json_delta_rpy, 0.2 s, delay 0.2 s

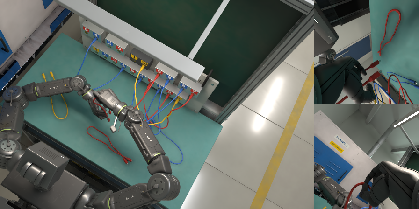R 443 35 414, 11 73 -68, 15 66 73, 0, tips 16 31 89, 16 44 92, 6 38 53, -9 36 47, -18 35 43. L 489 -2 182, 41 -85 -33, 91 36 21, 13, tips 14 -21 90, 14 -58 91, 5 -36 62, -8 -34 56, -18 -33 50. Base. Camera 16 -312 1710, 38 8 -92, 49 -86 13

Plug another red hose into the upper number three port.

{}
